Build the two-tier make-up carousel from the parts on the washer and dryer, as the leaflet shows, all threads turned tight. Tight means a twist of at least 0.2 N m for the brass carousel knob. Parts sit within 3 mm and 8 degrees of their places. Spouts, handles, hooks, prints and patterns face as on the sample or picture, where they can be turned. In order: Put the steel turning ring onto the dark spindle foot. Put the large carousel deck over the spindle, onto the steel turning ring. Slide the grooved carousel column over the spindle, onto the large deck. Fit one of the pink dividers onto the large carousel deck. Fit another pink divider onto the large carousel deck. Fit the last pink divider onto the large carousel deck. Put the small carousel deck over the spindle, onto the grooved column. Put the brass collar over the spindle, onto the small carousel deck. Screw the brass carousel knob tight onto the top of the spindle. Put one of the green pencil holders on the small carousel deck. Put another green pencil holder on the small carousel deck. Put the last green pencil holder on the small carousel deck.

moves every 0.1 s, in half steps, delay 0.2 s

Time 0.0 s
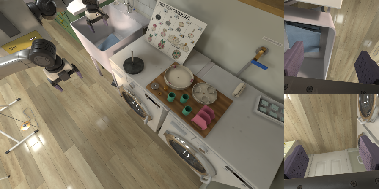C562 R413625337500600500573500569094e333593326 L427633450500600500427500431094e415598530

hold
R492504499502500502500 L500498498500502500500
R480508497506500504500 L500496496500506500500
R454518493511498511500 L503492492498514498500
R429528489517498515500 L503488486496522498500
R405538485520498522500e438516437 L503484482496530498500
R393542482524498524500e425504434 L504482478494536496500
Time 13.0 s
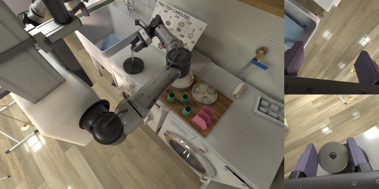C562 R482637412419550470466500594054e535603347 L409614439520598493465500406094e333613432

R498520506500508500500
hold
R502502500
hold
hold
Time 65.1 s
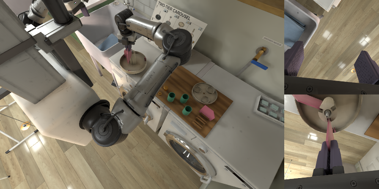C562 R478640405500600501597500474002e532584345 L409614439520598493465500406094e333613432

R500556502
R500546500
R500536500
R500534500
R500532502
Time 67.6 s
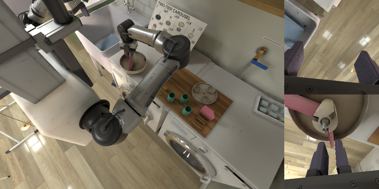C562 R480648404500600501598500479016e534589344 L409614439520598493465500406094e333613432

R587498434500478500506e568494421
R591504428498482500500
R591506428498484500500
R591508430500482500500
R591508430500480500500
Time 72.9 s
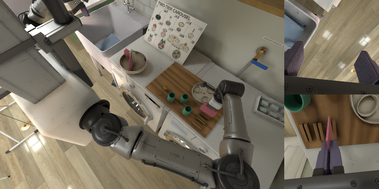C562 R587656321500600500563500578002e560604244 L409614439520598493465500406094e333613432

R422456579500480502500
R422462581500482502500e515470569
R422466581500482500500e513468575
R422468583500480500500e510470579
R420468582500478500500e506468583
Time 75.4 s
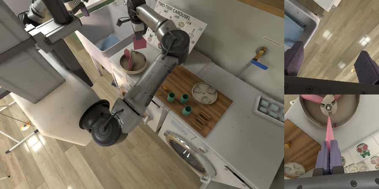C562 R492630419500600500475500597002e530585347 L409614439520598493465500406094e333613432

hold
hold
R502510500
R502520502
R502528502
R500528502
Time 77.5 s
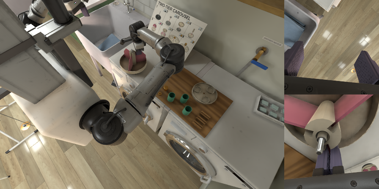C562 R492661420500600499474501597002e532602350 L409614439520598493465500406094e333613432

hold
R500502500500502500514
hold
hold
hold
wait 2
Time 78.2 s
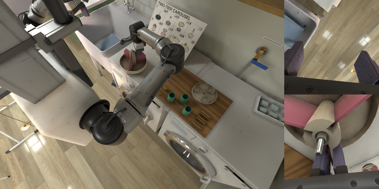C562 R492662420500600499475501597016e531602350 L409614439520598493465500406094e333613432

R500498500
R500486500
R500472500
R500448500e500466494
R504434498e501456492
R525442490500504500500
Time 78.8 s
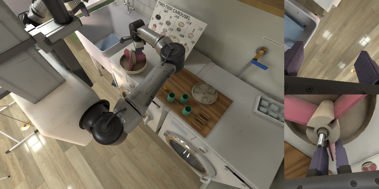C562 R492656419500600499475501597016e532599349 L409614439520598493465500406094e333613432

R552470480500510500500
R579496466500512500500
R595510459500510500506
R603520457500508500500
R603524457500506500500
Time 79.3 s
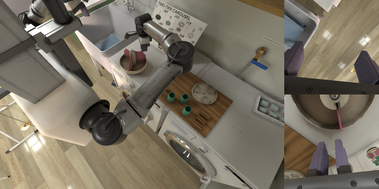C562 R506649413500600500482500598016e541594340 L409614439520598493465500406094e333613432

R602526455500506500500
R604528455500508500500
R604528455500510500500
R603528457500510500500e534512444
R601526457500508500500e530510446
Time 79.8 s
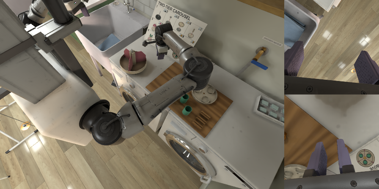C562 R533656402500600500488500599022e553599324 L409614439520598493465500406094e333613432

R601526457500508500500e526510450
R601526457500510500500e524516452
R604528455500510500500
R604528455500510500500
R601528457500508498500
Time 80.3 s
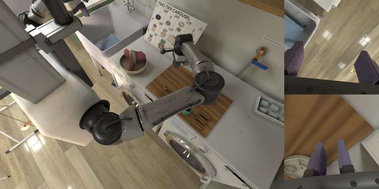C562 R559663391500600500496500600022e560603310 L409613439520598493465500406094e333613432

R601528457500508498500
R601526457500506500500
R601528457500506500500
R599530457500506500500
R593534461500508498500
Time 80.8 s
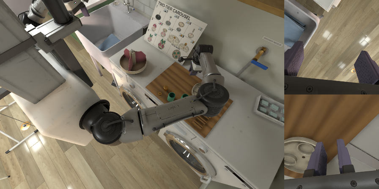C562 R585670380500600500503500600022e563608303 L409614439520598493465500406094e333613432

R581534466500510498500
R556528478500508498500
R531522488500508500500
R512512497
hold
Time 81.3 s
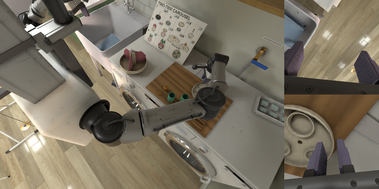C562 R603677372500600500510500599022e563614303 L409614439520598493465500406094e333613432

hold
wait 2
R498508500
R498518502
R498532502
R498538504500498500500
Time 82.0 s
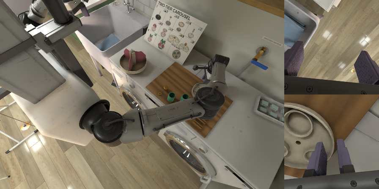C562 R603680372500600500511500599022e562615303 L409614439520598493465500406094e333613432

R500536502
R500524502
R500512500
hold
hold
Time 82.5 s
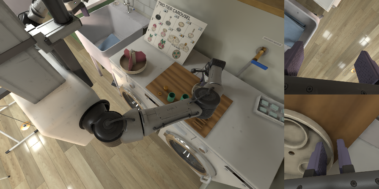C562 R603687373500600500510500599022e561619305 L409614439520598493465500406094e333613432

R500500500500500500478
hold
hold
hold
hold
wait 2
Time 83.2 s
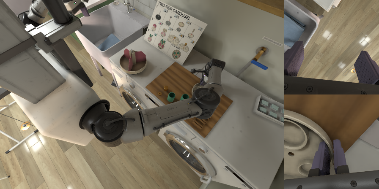C562 R603687373500600500510500599004e561619305 L409614439520598493465500406094e333613432

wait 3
R500486500500498500500
R496472502500494500500
R475450512500488500500e505462488
R448438522498480500500
R425436533498478500500
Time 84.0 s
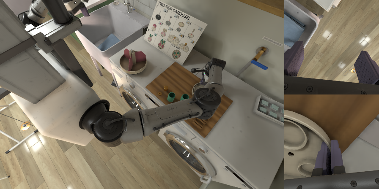C562 R602684373500600500507500600004e562616304 L409614439520598493465500406094e333614432

R411444538498480500500
R401452541500484502500
R397456543500486502500
R396460545500486500500
R396462545498484500500
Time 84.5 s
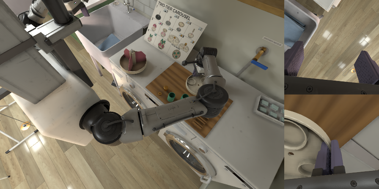C562 R581669382500600500491500600004e562607304 L409614439520598493465500406094e333614432

R396464545498482500500
R396464545500480502500e483476543
R396464545500480502500e479472547
R396462545500482500500
R396462545498482500500
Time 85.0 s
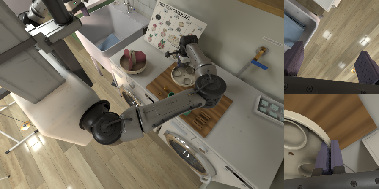C562 R554660393500600500476500597004e558600314 L409613439520598493465500406094e333613432

R397460543500482500500
R396462545500482500500
R397464543500482500500
R396466545498484502500
R396466545498484502500e447478564
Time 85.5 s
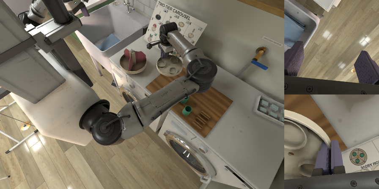C562 R528650404500600500461500592004e550595328 L409614439520598493465500406094e333613432

R396468545500484500500e443476562
R396470545500482500500
R394476544500482500500
R392478546500480500500
R392486544500480500500
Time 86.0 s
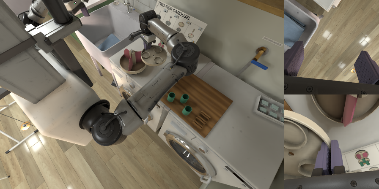C562 R501642416500600499447500585004e535591344 L409614439520598493465500406094e333613432

R392492544500480500500
R399500543500482500500
R411504538500484500500
R438508526500488500500
R465510513500490500500
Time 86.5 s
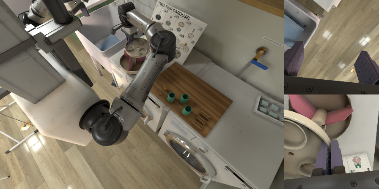C562 R474640427500600499434500575004e515592359 L409614439520598493465500406094e333613432

R488508505
R498502502
R502498502500500498500
hold
R500502500
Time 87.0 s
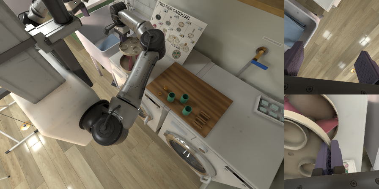C562 R468642430499600499429500571004e511593361 L409614439520598493465500406094e333613432

R500510498
R500518498
R500522498
R500522500
R500522500
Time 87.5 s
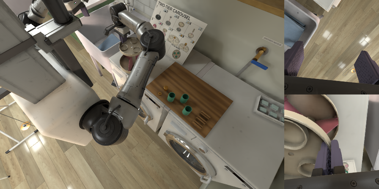C562 R468644430500600500429500571004e511595361 L409614439520598493465500406094e333613432

R500522500
R500522500
R502522500
R500518500
R500516500
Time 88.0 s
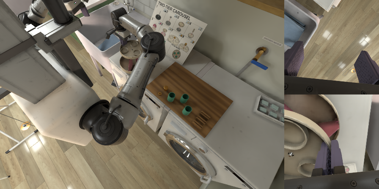C562 R468650430500600500429500571004e512598362 L409614439520598493465500406094e333613432

hold
hold
hold
R500502498
R500500498
R500500498
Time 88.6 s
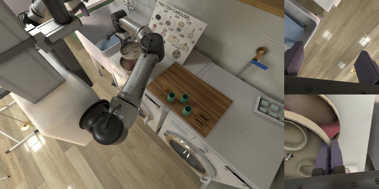C562 R468652430501600499430502571004e511599362 L409614439520598493465500406094e333613432

hold
R500504498500500500500
R500506498
R500508498
hold
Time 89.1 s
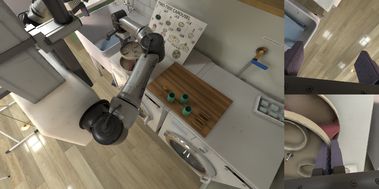C562 R467652430501600499429502571004e511598362 L409613439520598493465500406094e333613432

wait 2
R500500498
R500494498
R500490498
R500490498
R500492500
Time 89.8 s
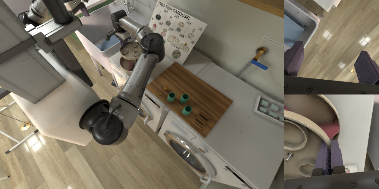C562 R467651430500600499429501571004e512598362 L409614439520598493465500406094e333613432

hold
hold
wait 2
R500500502
hold
R498504502
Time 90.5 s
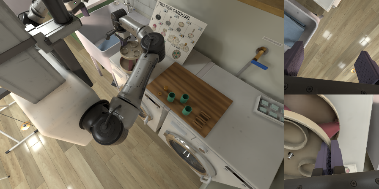C562 R467650430500600500429501571004e511598362 L409614439520598493465500406094e333613432

R498506500
R500508500
R500508498
R500508500
R500506500
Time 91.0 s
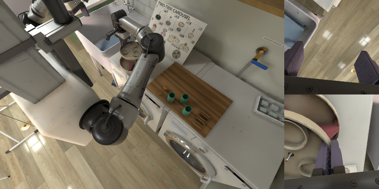C562 R467652430500600499429501571004e511599362 L409614439520598493465500406094e333613432

hold
hold
R500502500500500500514
hold
hold
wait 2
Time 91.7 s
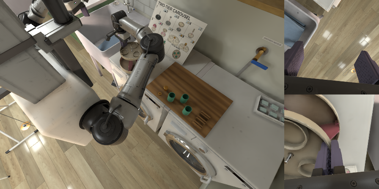C562 R467652430501600499430501571005e511599362 L409614439520598493465500406094e333613432

hold
R500492500
R500480500500498502500
R509466487498496504500
R527454466493494508500e540468475
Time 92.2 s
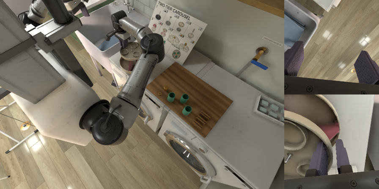C562 R467652430501600499429501571018e511598362 L409614439520598493465500406094e333613432

R547456439491494509500e567472461
R562470418489494509500e586482446
R569488407491494507524
R571498403492494505500
R571504403492494505500
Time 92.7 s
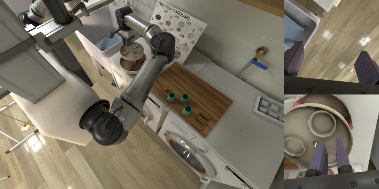C562 R477643417494600493426500567018e528593351 L409614439520598493465500406094e333613432

R573506403491494507500
R573506403491494507500
R573508403491494507500e571506409
R573508403489494507500
R573508403489494507500
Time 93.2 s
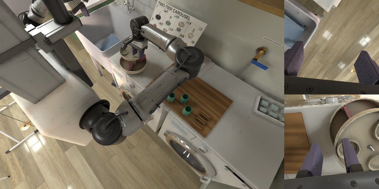C562 R495643392489599487422500563042e549595329 L409614439520598493465500406094e333613432

R573512403489494507500
R571522403489494507500
R569536407489494507500e537520404
R564552414487492507500
R554570426487492507500
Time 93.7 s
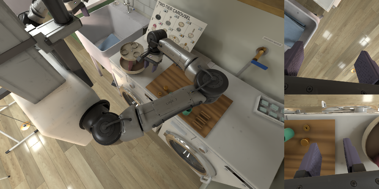C562 R513647368484596478419500559042e562599304 L409614439520598493465500406094e333614432

R542590441487492507500
R529600456489492507500
R518600473489494507500
R509586487492494505500e497540508
R504560494
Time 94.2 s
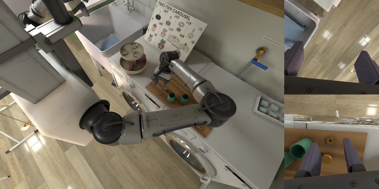C562 R525668352479592468415500553042e565612293 L409614439520598493465500406094e333613432

R502532500498498500500
R502512500
hold
hold
R500508500
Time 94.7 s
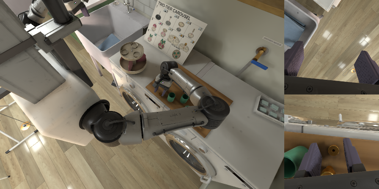C562 R525679351478591464414500551042e565615294 L409614439520598493465500406094e333613432

R500516500
R500528500
R500534500
R500530500
R500520498
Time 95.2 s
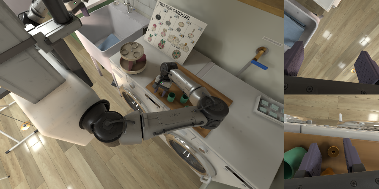C562 R526683351478591464414500551042e564618295 L409614439520598493465500406094e333613432

R500510500
R500504500
hold
R500502500500500500476
hold
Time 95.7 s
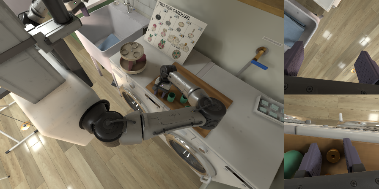C562 R526686350478591464414500551042e564619295 L409614439520598493465500406094e333613432

hold
hold
hold
hold
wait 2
R498502500500500500494
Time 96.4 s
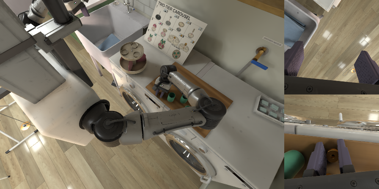C562 R526686351478591464414500551022e564619295 L409614439520598493465500406094e333613432

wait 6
R498488500500502500500
R498470504500506500500
R491442513500516500500
R482420527500524500500e501462508
R469410544500528500500e496458528
R460410559500526502500e493458544
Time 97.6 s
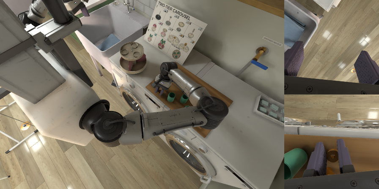C562 R524676353475591466420500560022e564615295 L409614439520598493465500406094e333613432

R451416571500524502500e486464557
R446424576500524500500e479466569
R442430580500522500500e475468572
R442436584500522500500e468466576
R442440586500522500500
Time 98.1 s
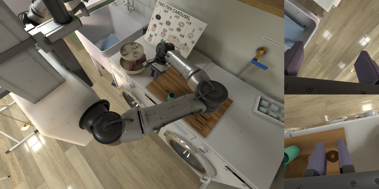C562 R511655371468591472435500576022e560605310 L409614439520598493465500406094e333613432

R439446588500524500500
R435456592502526500500
R433464593502528500500
R433476595502528500500e442482578
R433488597500526500500e436490578
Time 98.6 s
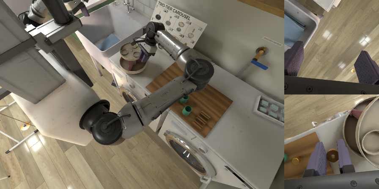C562 R495642394463591480453500588022e549599330 L409614439520598493465500406094e333614432

R437500594500524500500e434498573
R444508582502522500500e439504564
R464512556502518500500
R482514527502514500500
R497510508
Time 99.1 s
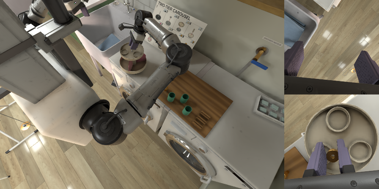C562 R481642415459591488471500596022e534598347 L409614439520598493465500406094e333613432

R500504502500502500500
hold
hold
R494504498
R486508495
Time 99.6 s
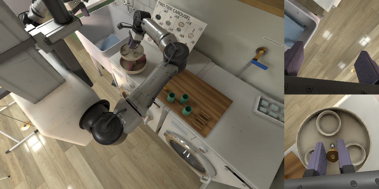C562 R480643416459591489474500597022e534599347 L409614439520598493465500406094e333613432

R486512495
R492514497
R498516500
R498518500
R498518500
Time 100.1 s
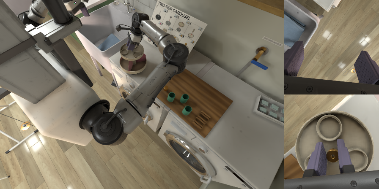C562 R478646415459591489474500597022e534600348 L409614439520598493465500406094e333613432

R500520500
R500516500
R500514500
R500508500
hold
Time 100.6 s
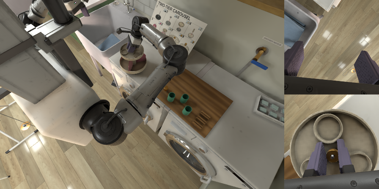C562 R478650415459591489474500597022e534603348 L409614439520598493465500406094e333613432

hold
R500502500500500500510
R500502500500500500506
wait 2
R500492500
R500480500500500500497
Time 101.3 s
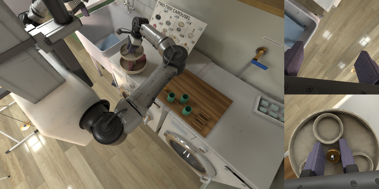C562 R478650415459591489474500597032e534603348 L409614439520598493465500406094e333613432

R502458500
R502434500500498498500
R504432496502490496500
R511450489503480492500
R528478474505472488500e509472487
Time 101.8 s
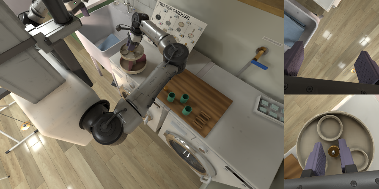C562 R478640415460591489473500596027e533597347 L409614439520598493465500406094e333613432

R549496457505466486500e528480468
R569514441505464486500e546490453
R577530429505466488500
R580540426507470490522
R582546426507474490500
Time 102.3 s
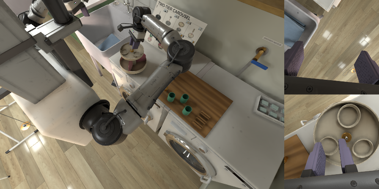C562 R489638405473595484448500586027e541593339 L409614439520598493465500406094e333614432

R582546426507472490500
R582548426509470491500e552512422
R580550428509468491500e548516419
R580550428509470491500e544518415
R577550429507472492500
